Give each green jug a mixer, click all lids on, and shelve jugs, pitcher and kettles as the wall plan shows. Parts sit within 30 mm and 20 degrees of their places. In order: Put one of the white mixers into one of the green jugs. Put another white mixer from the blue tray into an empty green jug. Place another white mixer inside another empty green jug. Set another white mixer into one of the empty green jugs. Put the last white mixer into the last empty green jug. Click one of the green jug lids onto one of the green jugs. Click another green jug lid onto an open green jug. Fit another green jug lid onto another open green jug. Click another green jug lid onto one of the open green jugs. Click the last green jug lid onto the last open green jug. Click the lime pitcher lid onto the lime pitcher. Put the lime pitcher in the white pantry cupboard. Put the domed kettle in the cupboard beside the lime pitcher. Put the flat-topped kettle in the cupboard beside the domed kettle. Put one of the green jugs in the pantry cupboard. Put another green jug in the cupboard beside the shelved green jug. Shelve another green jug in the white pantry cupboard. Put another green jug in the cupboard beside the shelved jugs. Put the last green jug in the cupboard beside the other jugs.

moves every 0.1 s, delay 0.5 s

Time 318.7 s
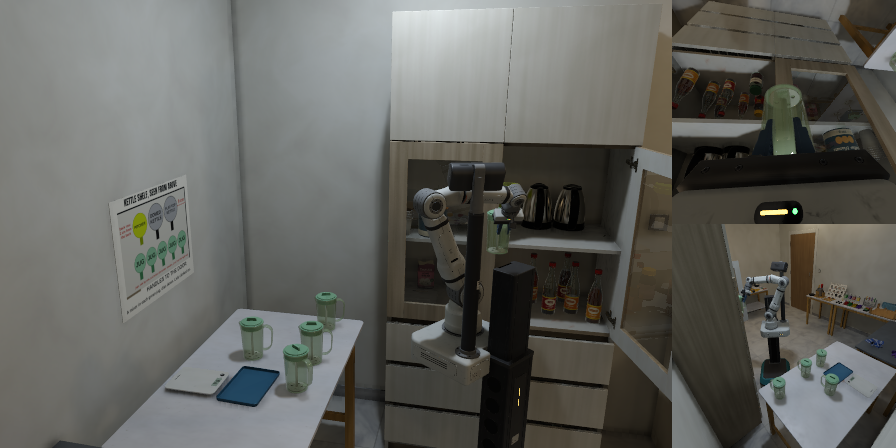C516 R671664808501581559400500503024e582616742

R514499521500502499500
R507499515
R503499507501501500500
hold
R499499500
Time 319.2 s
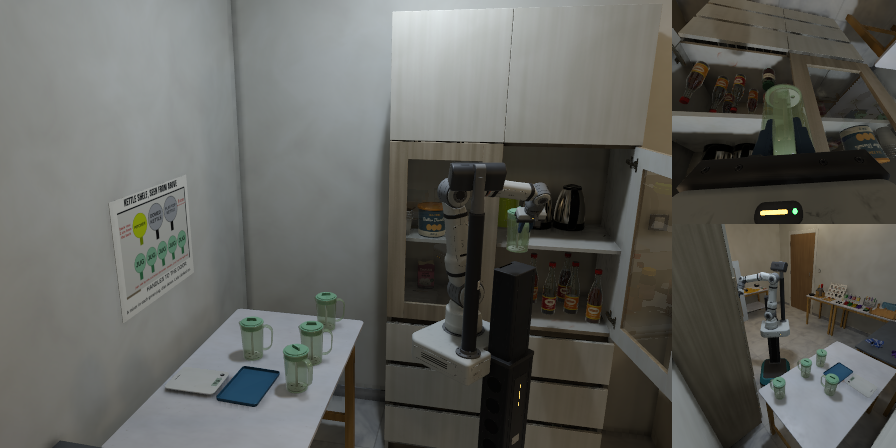C516 R695664813499581559400499500024e605609751

hold
R500499501
R502500506500500500500
R503501513
R504501526
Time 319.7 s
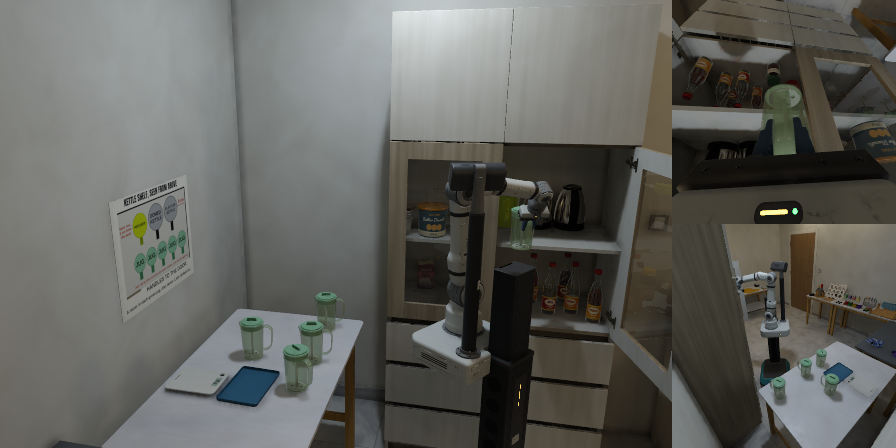C516 R699664820501581559400500502024e611608752

R504501537
R502501544
R500500546
R498499546
R497499546
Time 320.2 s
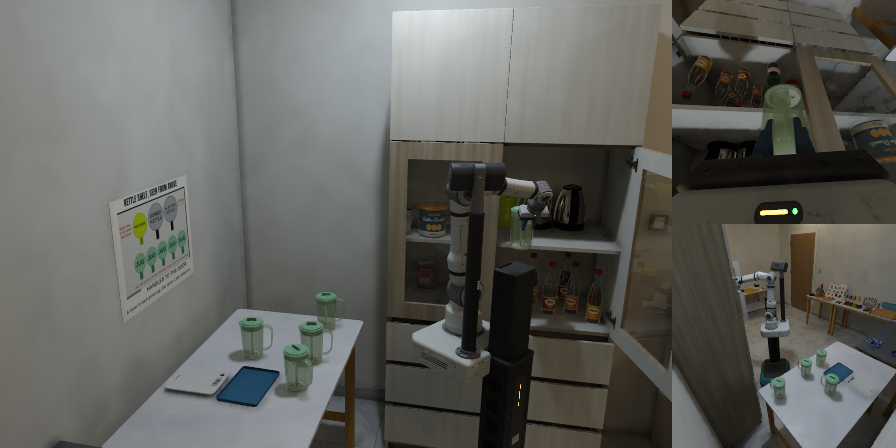C516 R699664822501581559400500502024e612608752

R497498546
R497498546
R497499546501500499500
R497499546
R497499545
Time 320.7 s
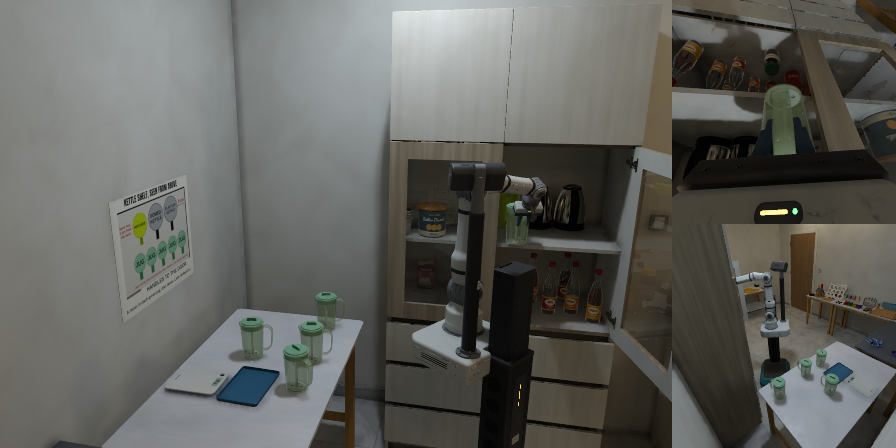C516 R700665844501581558400500502024e622608757

R497499544
R498503537
R498506528
R499509514
R499509505500500500528
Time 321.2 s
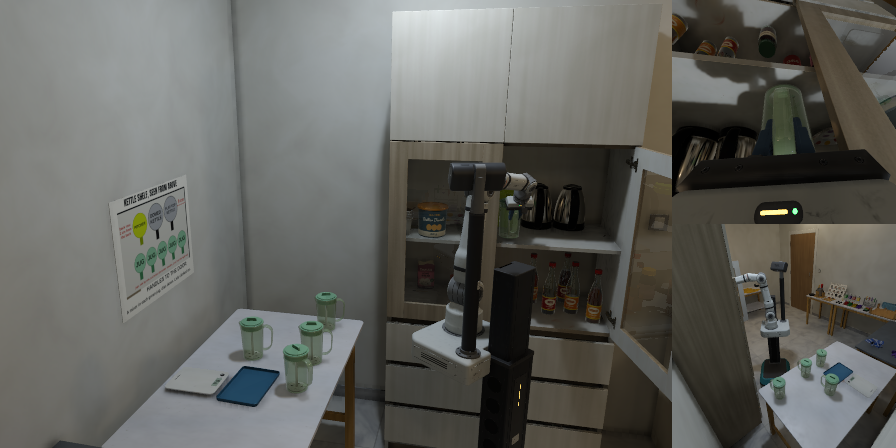C516 R699665865501581559400500502024e632609767

R500507500
hold
hold
hold
hold
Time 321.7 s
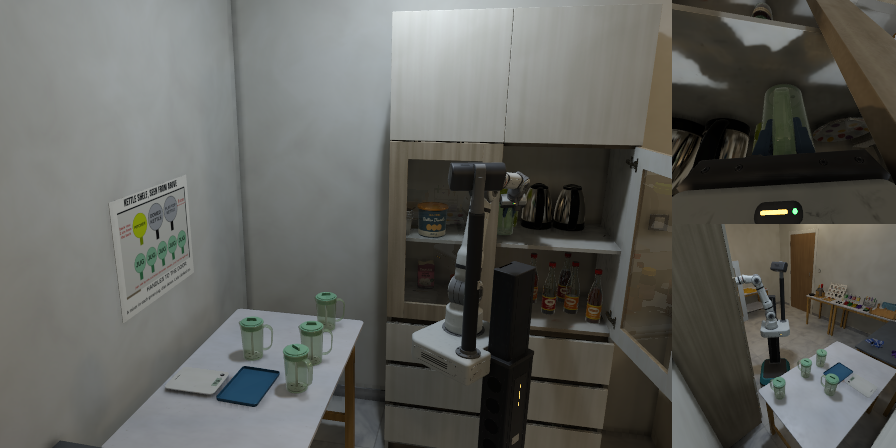C516 R698667885501581559400500502024e638611777

hold
hold
R500499493
R499498485
R499497472
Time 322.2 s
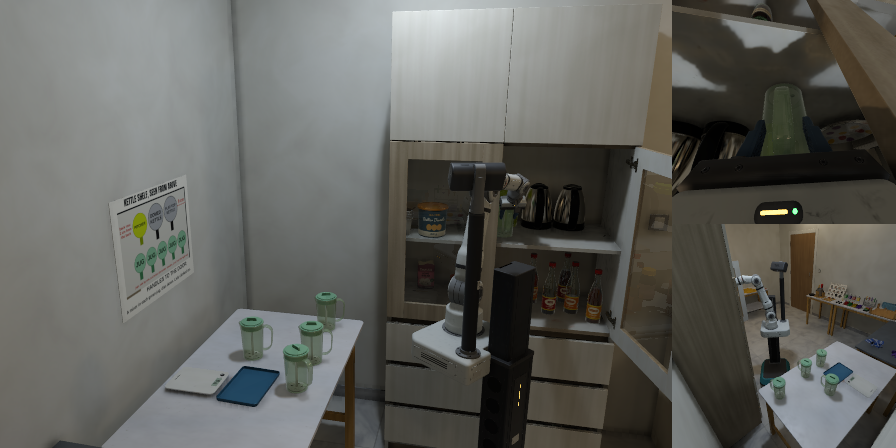C516 R698669885501581558400500502052e638611778

R498496460
R496498451499499500500
R490501448498497500500
R478510455496493499500
R466520464493489499500
R456526476492486499500
